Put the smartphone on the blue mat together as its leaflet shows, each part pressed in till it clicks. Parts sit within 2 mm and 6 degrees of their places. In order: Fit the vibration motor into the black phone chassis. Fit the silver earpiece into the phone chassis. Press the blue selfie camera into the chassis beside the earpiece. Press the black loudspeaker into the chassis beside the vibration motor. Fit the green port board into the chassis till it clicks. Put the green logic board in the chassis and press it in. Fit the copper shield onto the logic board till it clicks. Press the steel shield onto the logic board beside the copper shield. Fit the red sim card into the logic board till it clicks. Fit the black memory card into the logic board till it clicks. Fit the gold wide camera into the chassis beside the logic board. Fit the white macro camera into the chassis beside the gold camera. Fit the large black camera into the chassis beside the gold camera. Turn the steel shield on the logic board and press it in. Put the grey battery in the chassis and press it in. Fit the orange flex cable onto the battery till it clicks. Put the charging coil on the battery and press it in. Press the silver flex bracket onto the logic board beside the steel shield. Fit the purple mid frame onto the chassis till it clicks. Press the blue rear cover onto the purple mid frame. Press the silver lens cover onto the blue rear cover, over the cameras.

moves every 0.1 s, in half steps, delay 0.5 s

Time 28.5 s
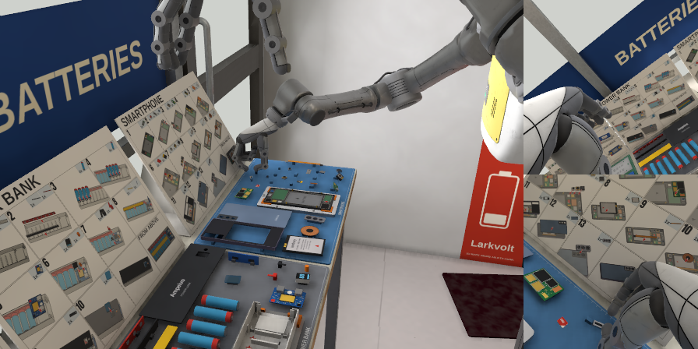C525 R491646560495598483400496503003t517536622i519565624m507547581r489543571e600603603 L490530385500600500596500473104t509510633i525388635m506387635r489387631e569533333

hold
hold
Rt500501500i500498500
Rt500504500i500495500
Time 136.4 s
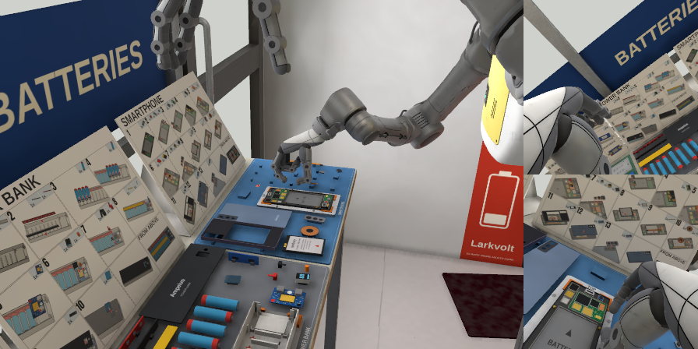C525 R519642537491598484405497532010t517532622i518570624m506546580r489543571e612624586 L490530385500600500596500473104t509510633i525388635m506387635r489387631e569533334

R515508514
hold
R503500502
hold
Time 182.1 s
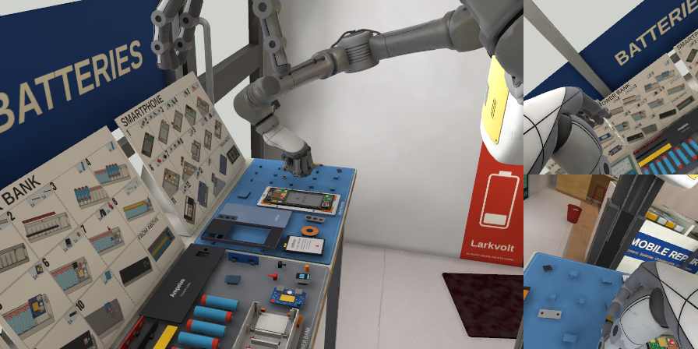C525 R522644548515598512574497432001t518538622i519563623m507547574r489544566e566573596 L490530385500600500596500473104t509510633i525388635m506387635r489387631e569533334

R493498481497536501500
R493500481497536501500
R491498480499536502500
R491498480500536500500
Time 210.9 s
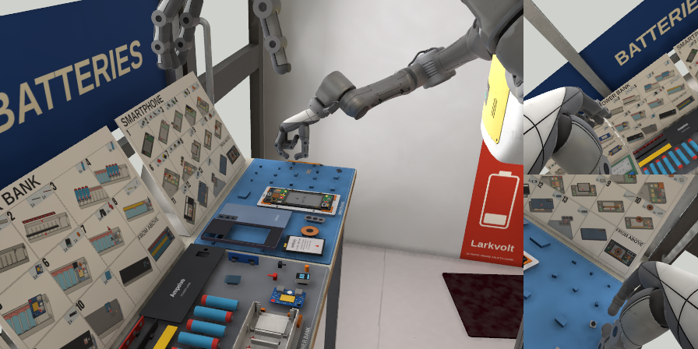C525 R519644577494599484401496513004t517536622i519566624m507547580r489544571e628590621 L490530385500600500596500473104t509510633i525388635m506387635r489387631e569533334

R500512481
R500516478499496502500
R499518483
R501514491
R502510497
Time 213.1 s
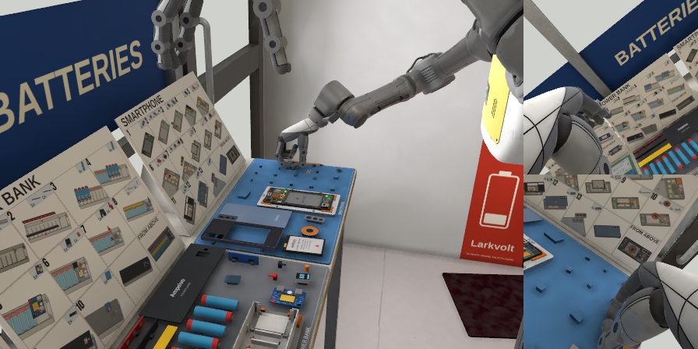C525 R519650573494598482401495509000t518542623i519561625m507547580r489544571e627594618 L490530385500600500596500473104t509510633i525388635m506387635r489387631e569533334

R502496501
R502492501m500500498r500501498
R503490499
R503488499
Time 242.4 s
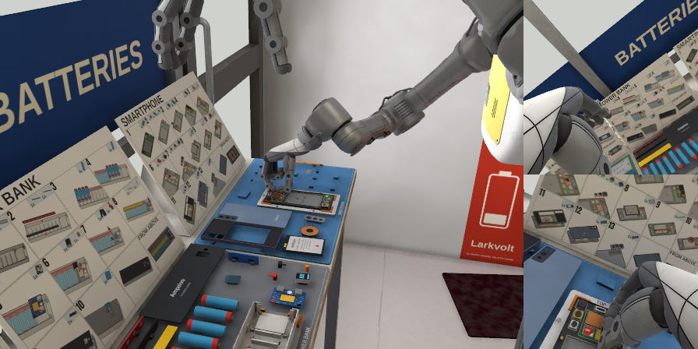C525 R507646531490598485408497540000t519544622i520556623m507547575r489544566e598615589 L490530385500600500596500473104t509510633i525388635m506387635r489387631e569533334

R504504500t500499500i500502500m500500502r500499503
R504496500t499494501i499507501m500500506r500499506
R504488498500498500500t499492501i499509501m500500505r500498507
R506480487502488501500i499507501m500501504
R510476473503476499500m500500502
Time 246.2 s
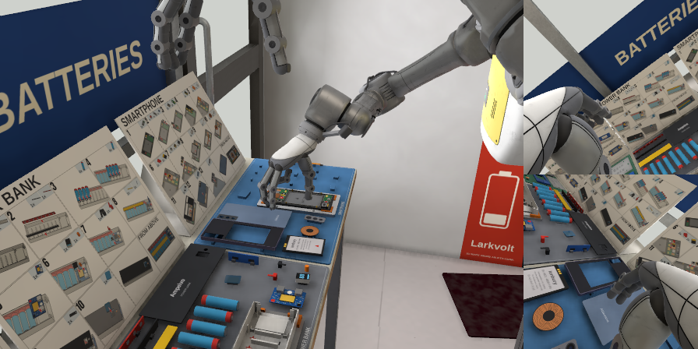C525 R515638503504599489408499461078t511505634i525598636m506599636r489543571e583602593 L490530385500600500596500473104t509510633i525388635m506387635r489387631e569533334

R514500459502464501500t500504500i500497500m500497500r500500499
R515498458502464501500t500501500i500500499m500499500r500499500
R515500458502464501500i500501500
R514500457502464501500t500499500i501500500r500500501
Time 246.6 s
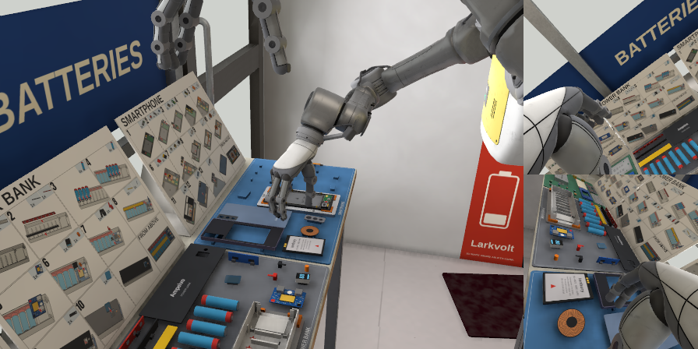C525 R517638493506599492422500437068t512509634i525593636m506593635r489543571e577597591 L490530385500600500596500473104t509510633i525388635m506387635r489387631e569533334

R514500457502464501500i500499500
R514504459500464500500
R513510465499468502500
R510514473499476502500
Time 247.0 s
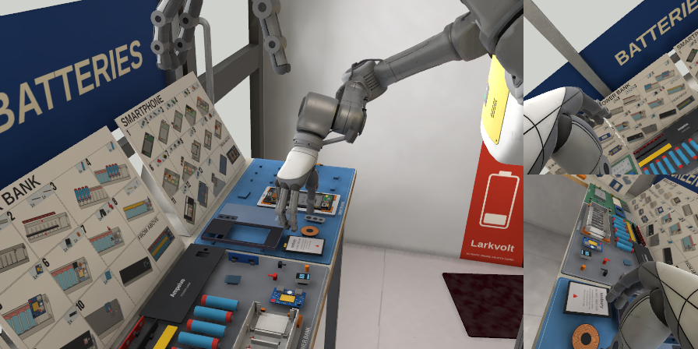C525 R520638484508600495441501419065t512511634i525592636m506591635r489544570e569591587 L490530385500600500596500473104t509510633i525388635m506387635r489387631e569533334

R507510485500488500500
R503502495500496500500
hold
hold
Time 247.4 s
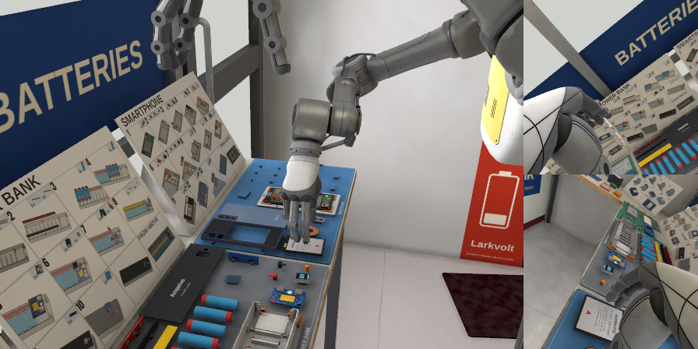C525 R522639475508600499465502406066t512510634i526592635m506592635r489544571e561586580 L490530385500600500596500473104t509510633i525388635m506387635r489387631e569533334

R503510502
R503520502
R503520502
R502512501
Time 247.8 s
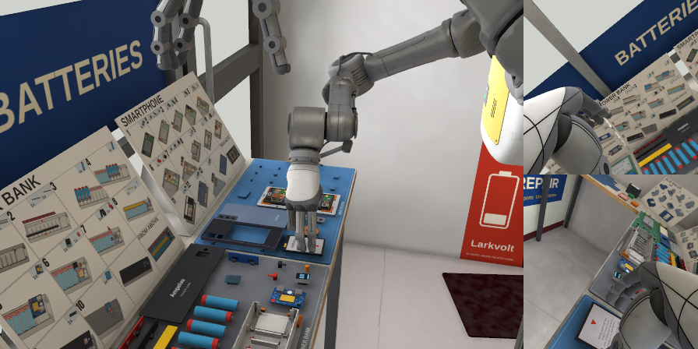C525 R523642471508600500476502403066t512510634i525592635m506592635r489544571e558584577 L490530385500600500596500473104t509510633i525388635m506387635r489387631e569533334

R502508501
R502508501
hold
R503502502
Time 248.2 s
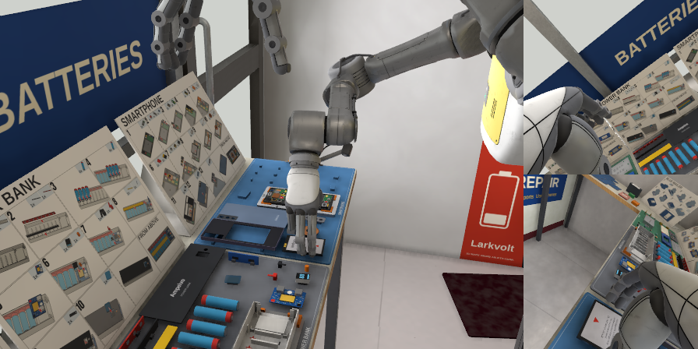C525 R523644471508600500476501403066t512510634i525592635m506592635r489544571e559586576 L490530385500600500596500473104t509510633i525388635m506387635r489387631e569533334

Rt500501500i500498500m500498500
Rt501504500i500494500m500495500
Rt501508500i500491500m500491500
Rt502510500i500489500m500488500
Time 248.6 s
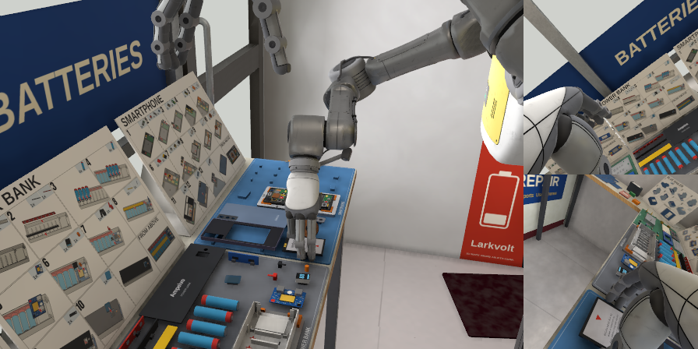C525 R523646471507600500476501403065t512511634i525592635m506591635r489544571e560587576 L490530385500600500596500473104t509510633i525388635m506387635r489387631e569533334

Rt500499500i501500500m500488500
Rt500502500i500499500m501500500
Rt500508499i499498500m500499499r500500498
Rt501512499i499496500m500499499r500500497
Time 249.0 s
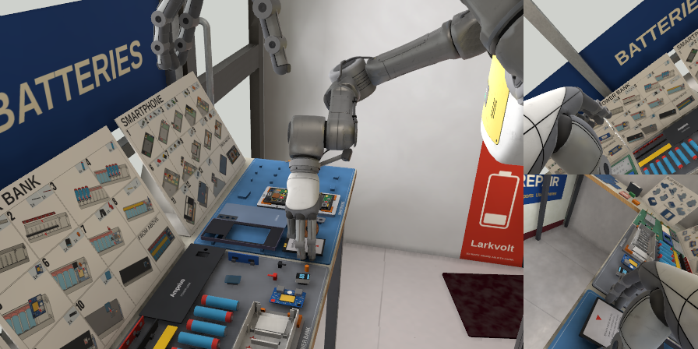C525 R523646471507600499476501403059t512514634i525587635m506590635r489544571e560587576 L490530385500600500596500473104t509510633i525388635m506387635r489387631e569533334

Rt501510499r500500497
Rt501509499i500494499m500495499r500500497
Rt500509499r500500497
R502498501t500509499r500500497
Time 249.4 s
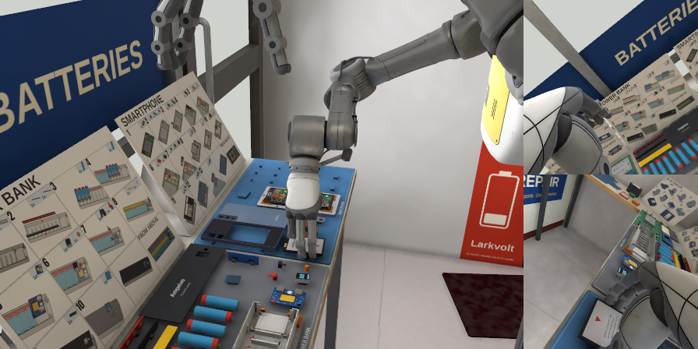C525 R523646471507600499476501403058t512512634i526586635m507586636r489544571e560587576 L490530385500600500596500473104t509510633i525388635m506387635r489387631e569533334

hold
R503494502t500509499m500496500r500501497
R503490502
R502486501
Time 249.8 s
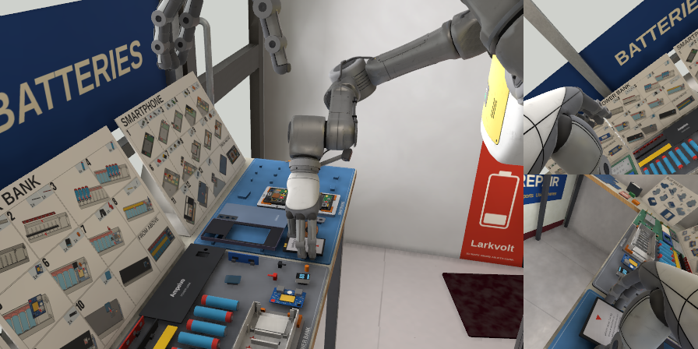C525 R523647471507600499476501403056t513515634i526586635m507587635r489544567e560587576 L490530385500600500596500473104t509510633i525388635m506387635r489387631e569533334

R502484501t501509500r500501497
R502482501
R503482502
Rt501510499r500501499
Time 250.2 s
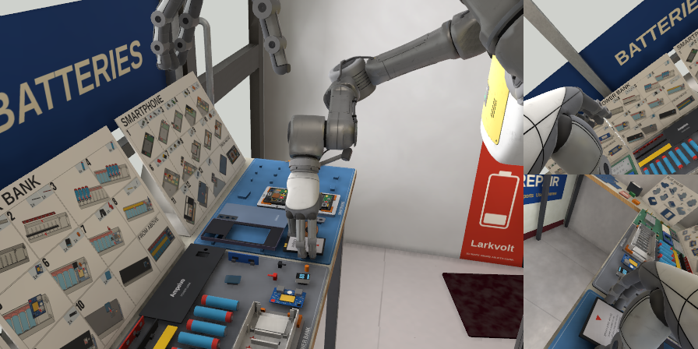C525 R523646471507600500476501403056t513514634i526586635m507587635r489545563e560587576 L490530385500600500596500473104t509510633i525388635m506387635r489387631e569533334

hold
R503498499
hold
hold
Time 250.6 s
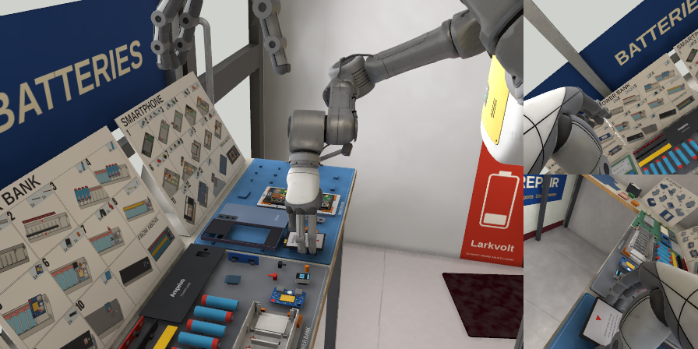C525 R523643471507600500476501403056t513514634i526586635m507587635r489545561e559586577 L490530385500600500596500473104t509510633i525388635m506387635r489387631e569533334

hold
R502492511
R504486524499502502500
R506486542
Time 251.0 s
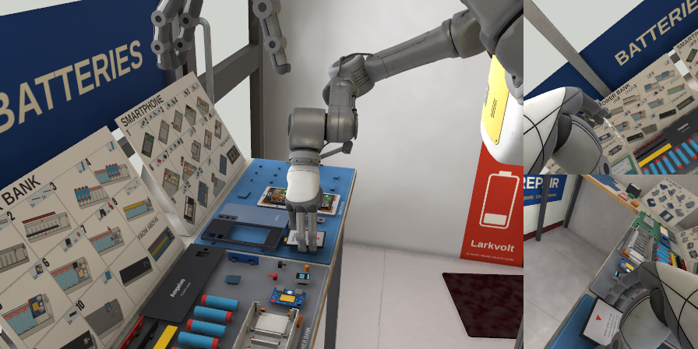C525 R523642471507600500476501403056t513514634i526586635m507587635r489546560e559585577 L490530385500600500596500473104t509510633i525388635m506387635r489387631e569533334

R507492559500502500500
R508496576500502500500
R507498588500504500500
R508498595
R508498598501504498500
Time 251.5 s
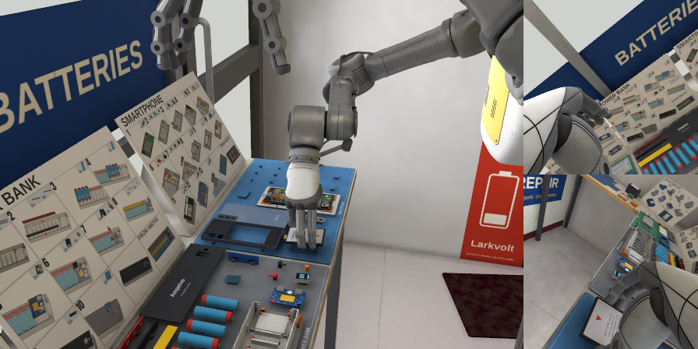C525 R524641474507600499475501403056t513514634i526586635m507587635r489546560e561584581 L490530385500600500596500473104t509510633i525388635m506387635r489387631e569533334

R508498598
R509498594500502500500
R506500583500502500500
R508502569501504498500e531472537
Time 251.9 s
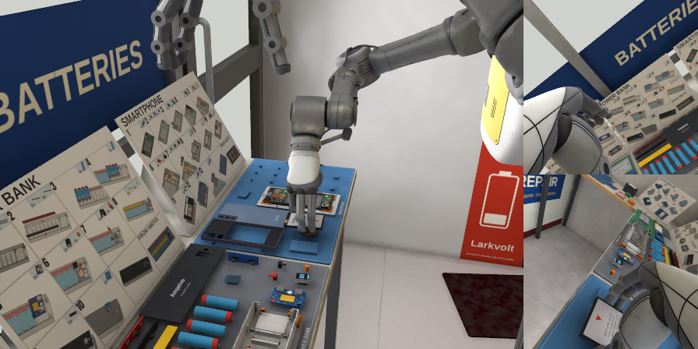C525 R524640488506600499473501404056t513514634i526586635m507587635r489546560e566581591 L490530385500600500596500473104t509510633i525388635m506387635r489387631e569533334

R505504551
R503506535
R503504518500500500500
R503500507
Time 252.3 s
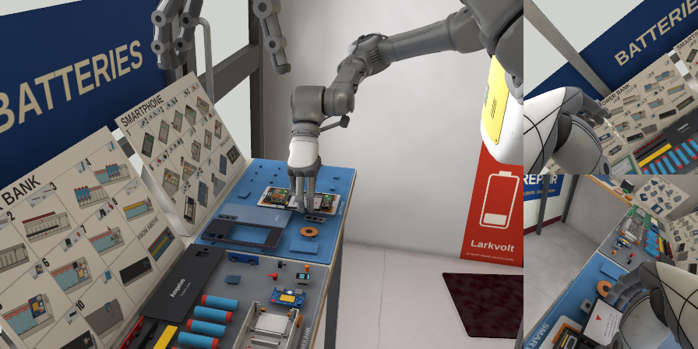C525 R526640508506600499471501404056t513514634i526586635m507587635r489546560e577576605 L490530385500600500596500473104t509510633i525388635m506387635r489387631e569533334

hold
hold
R502500501
R503502499502498501500
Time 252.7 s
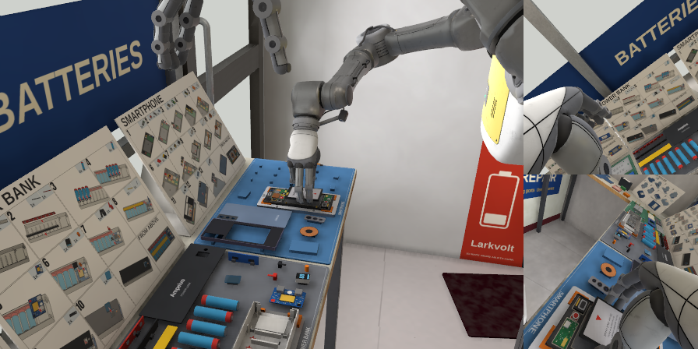C525 R527641520507600499470501405056t513514634i526586635m507587635r489546560e583572611 L490530385500600500596500473104t509510633i525388635m506387635r489387631e569533334

R503504499
R502506501500500500500
R503506502
R503506502
hold
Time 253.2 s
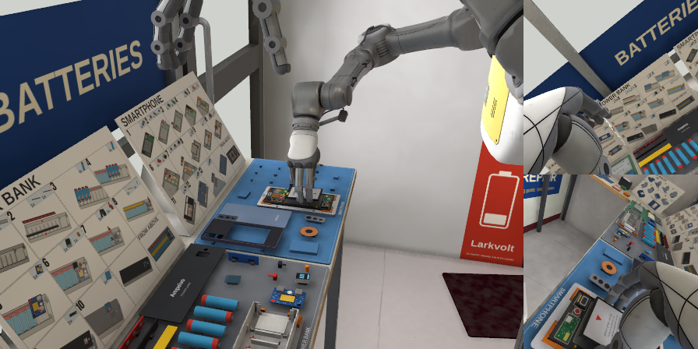C525 R527642520507600499470501405056t513514634i526586635m507587635r489546560e583572612 L490530385500600500596500473104t509510633i525388635m506387635r489387631e569533334

R502502501
hold
Rt501507500i500497500m499497500
Rt500502500i500499500m500499500
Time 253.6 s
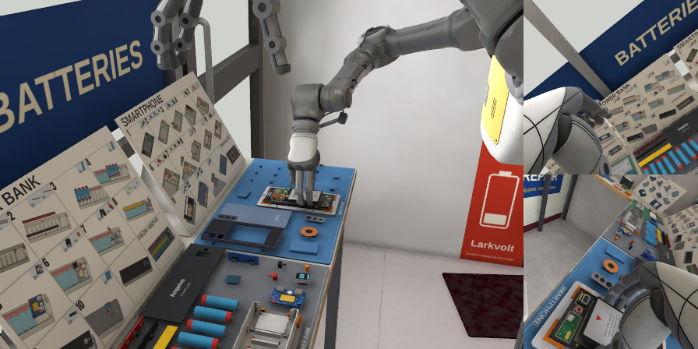C525 R527643520507600499470501405056t513514634i526586635m507587635r489546560e583573611 L490530385500600500596500473104t509510633i525388635m506387635r489387631e569533334

Rt500499500i500501500m500501500
hold
Ri500501500m500502500
Rt500499500i500502500m500503501
Rt500498500i500504500m500505501
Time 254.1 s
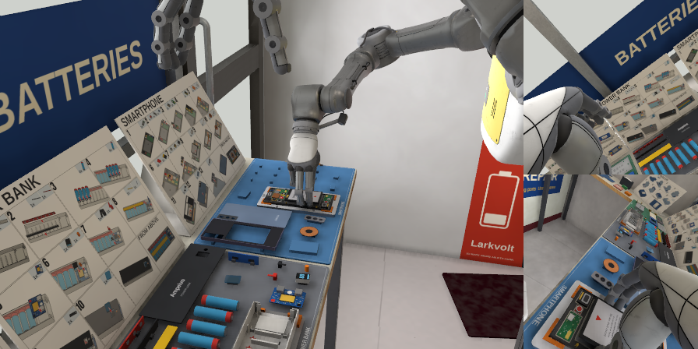C525 R527644520507600499470501405056t513514634i526586635m507586635r489546560e583573611 L490530385500600500596500473104t509510633i525388635m506387635r489387631e569533334

Rt500497500m500506501
Rt500498500i500502500m500507501
Rt500499500m500507501
Rm500508501
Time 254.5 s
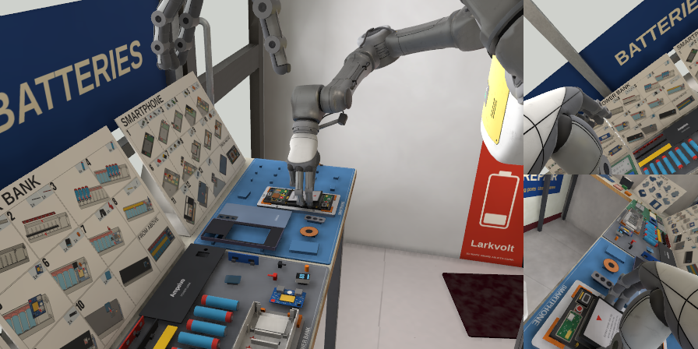C525 R527644521507600499470501405059t512512634i526587635m507587634r489546560e583573611 L490530385500600500596500473104t509510633i525388635m506387635r489387631e569533334

R503498499m500509501
R503496499
R501492498m500509501
R501488498m500508501
R502486501t500501500i500501500m500498500r500498505
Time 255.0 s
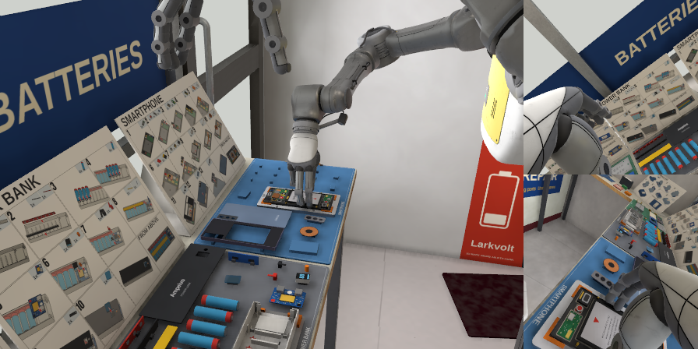C525 R527644521507600499470501405063t512509634i526590635m507588635r489546560e583573611 L490530385500600500596500473104t509510633i525388635m506387635r489387631e569533334

R503488502m500495500r500497507
R503492502r500497507
Rm500497500r500499506
Rr500500504
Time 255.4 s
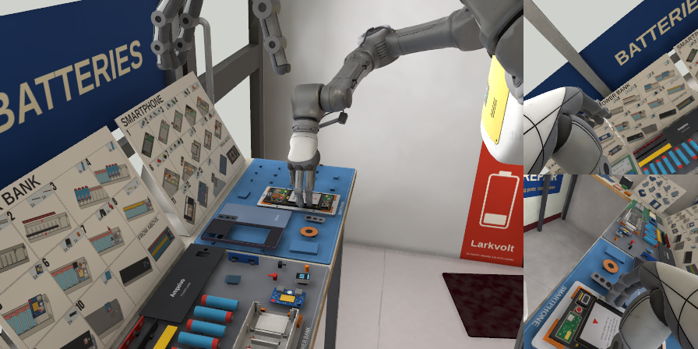C525 R527643520507600499470501405068t512509634i526590635m507596636r489546560e583573611 L490530385500600500596500473104t509510633i525388635m506387635r489387631e569533334

hold
Rr500500502
Rr500500501
Rt500501500i499498500m500498500
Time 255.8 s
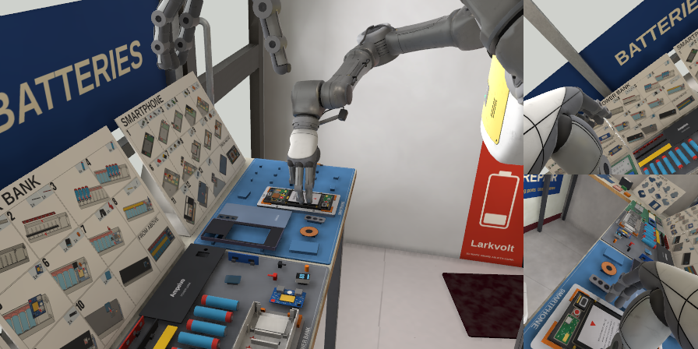C525 R527641520507600499470501405065t512510634i526591635m507592636r489543568e583571612 L490530385500600500596500473104t509510633i525388635m506387635r489387631e569533334

R501498503t501504500i499494500m500495500
Rt501508500i500491500m500491500
R498496503t502510500i500489500m500489500
R497498505t502511500i500489500m500489500
R496498507497500501500t502510500i500495500m500495500
R497500505t500503500i500496500m500495500
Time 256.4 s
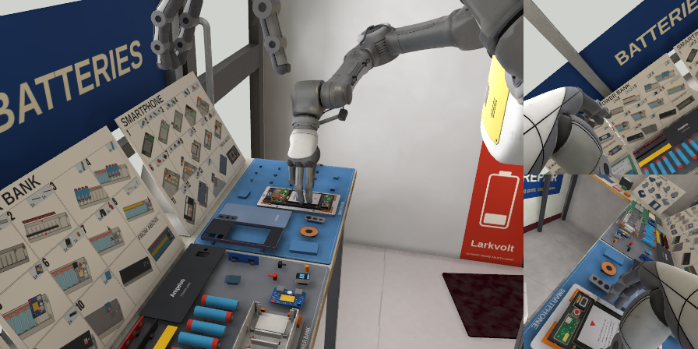C525 R527641520507600499470501405065t512510634i526591635m507591636r489543571e583571612 L490530385500600500596500473104t509510633i525388635m506387635r489387631e569533334

R497502505t500503500i500497500m500496500
R498502503t500500499i500499500m500498499
Rt500506499i500497500m500497499r500500498
R502500501t500502500i500499500m500499500r500501500
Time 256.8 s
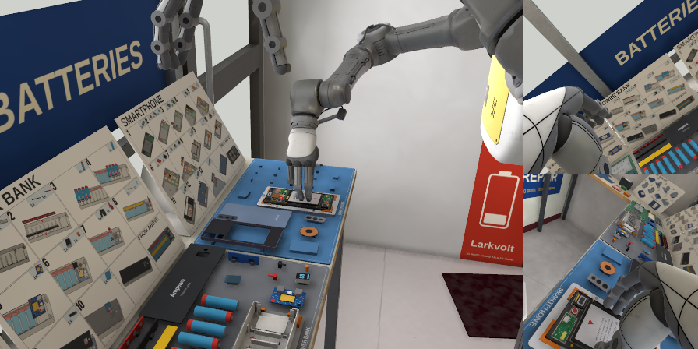C525 R526641521507600499470501405043t514520634i526579635m507579636r489543571e583571612 L490530385500600500596500473104t509510633i525388635m506387635r489387631e569533334

R502502501
Rt500505499i500497499m500497499r500500498
R503502502t500500501i500501500m500501500r500500501
R503502502t500499500i500501500m500501500
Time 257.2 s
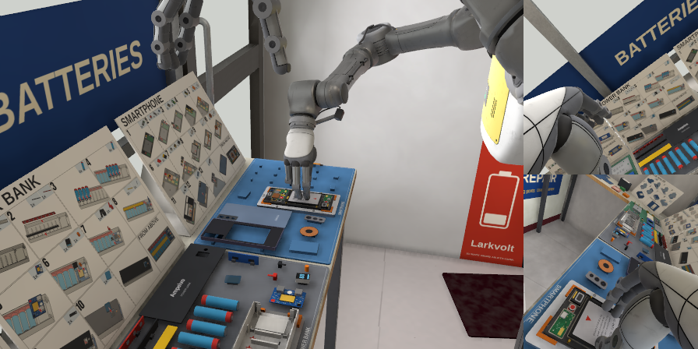C525 R525641522507600498470500405033t514525634i526574635m507574635r489543571e583571612 L490530385500600500596500473104t509510633i525388635m506387635r489387631e569533334

R503504502r500500502
R502506501t500499500
R503508499
R502510501
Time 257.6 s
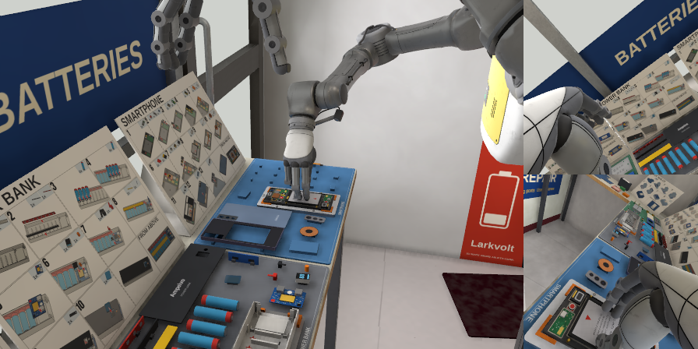C525 R524642522507600498470500405028t515528634i526573635m507573635r489544571e583571612 L490530385500600500596500473104t509510633i525388635m506387635r489387631e569533334

R503514502
R503516502
R503518502m500502502
R503516502m500503502
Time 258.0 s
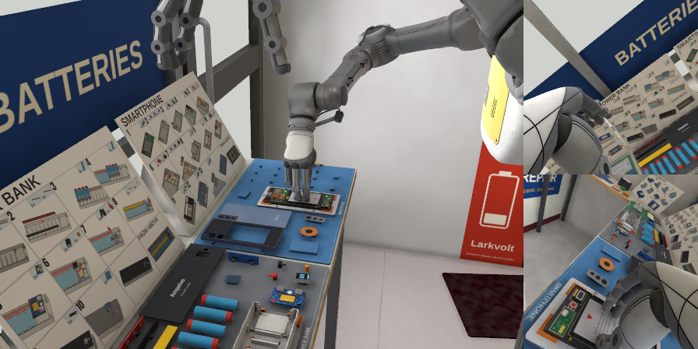C525 R524643522507600498470500405030t515528634i526574635m507573635r489544572e583572611 L490530385500600500596500473104t509510633i525388635m506387635r489387631e569533334

hold
hold
R502510504t500498500i500503500m500507502
R502504504i500504501m500508503
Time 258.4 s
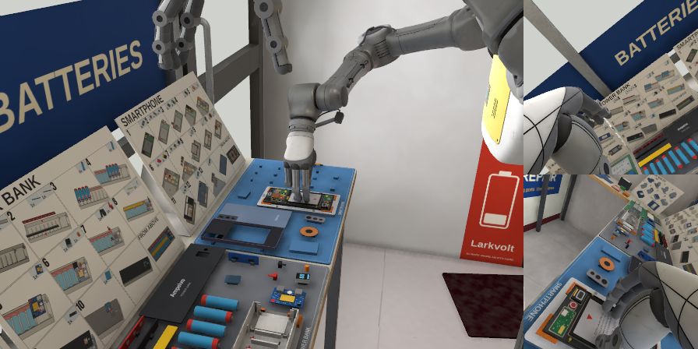C525 R524643522506600498470500405030t515527634i526574635m507572634r489544572e583572611 L490530385500600500596500473104t509510633i525388635m506387635r489387631e569533334

R503496502t499497500m500509503
R504488505i500501500m500509503
R503482521498500499500m500508502
R502478542498502499500m500501500
R502480563497502498500m500496499
R502482575498502496500m500495498
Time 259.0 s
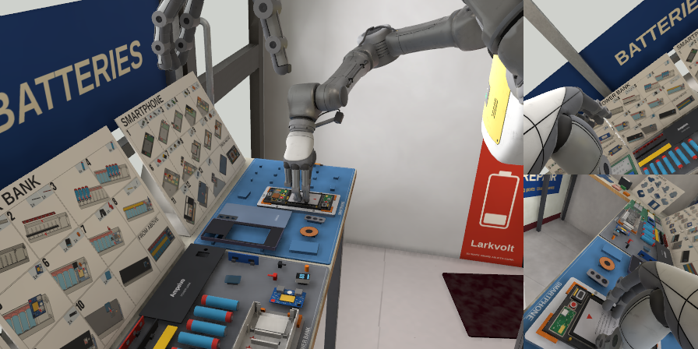C525 R524643522507600498470500405031t515527634i526576635m507573634r489544572e583572611 L490530385500600500596500473104t509510633i525388635m506387635r489387631e569533334

R503486573498502496500t500501500
R500488562499502497500
R502494537499502497500
hold
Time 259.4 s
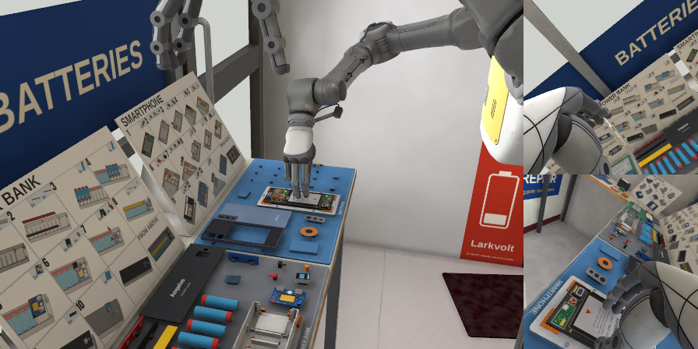C525 R524639528507600497469500405039t514524634i526577635m507581637r489544572e587568616 L490530385500600500596500473104t509510633i525388635m506387635r489387631e569533334

hold
hold
hold
Rt499496501i499505502m500495498
